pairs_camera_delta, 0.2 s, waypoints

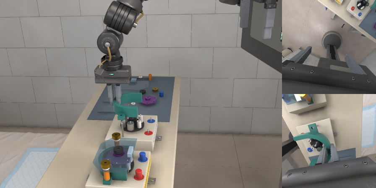R -86 24 1117, 4 91 42, -99 -2 14, 12. L 292 -170 862, 5 91 42, -18 -41 90, 110. Base. Camera 623, -4 -91 -42

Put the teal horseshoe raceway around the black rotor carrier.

R: position x=+1 y=+2 z=+0 grip=-12 | L: position x=+0 y=+0 z=-1 | base forward=+0 left=+0 turn_left=+0.0
